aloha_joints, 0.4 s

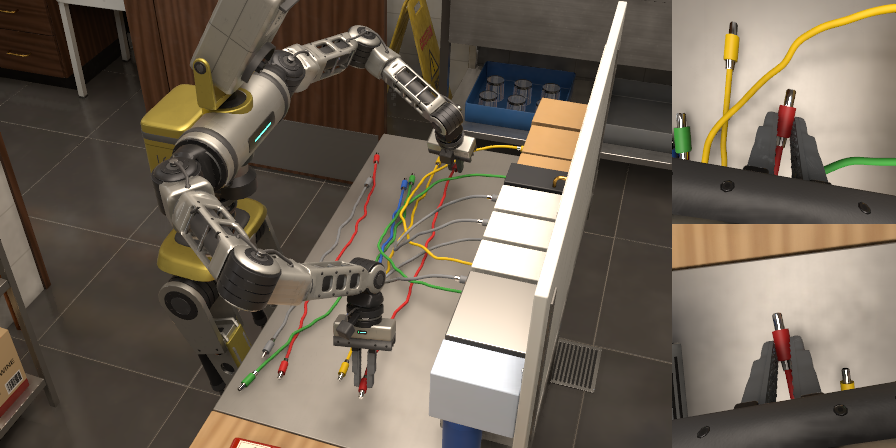R joints 93 42 -123 108 -112 79 -26, 419 -267 65, 11 -38 -92, -99 -16 -5, 14. L joints 57 75 -80 99 54 -80 116, 394 493 59, 4 42 -91, 99 -10 -1, 14. Torso joints 449. Base. Camera 812 -1283 1297, -31 72 -62, 93 36 -4
[1.003, 1.301, -1.405, 1.719, 0.947, -1.391, 2.019, 0.13, 1.624, 0.733, -2.148, 1.880, -1.962, 1.374, -0.453, 0.13, 0.449, 0.000, 0.000, 0.000]

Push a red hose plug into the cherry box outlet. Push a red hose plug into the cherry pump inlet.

[1.095, 1.461, -1.310, 1.959, 1.014, -1.474, 1.769, 0.00, 1.823, 0.922, -2.085, 2.161, -1.965, 1.391, -0.655, 0.00, 0.449, 0.000, 0.000, 0.000]
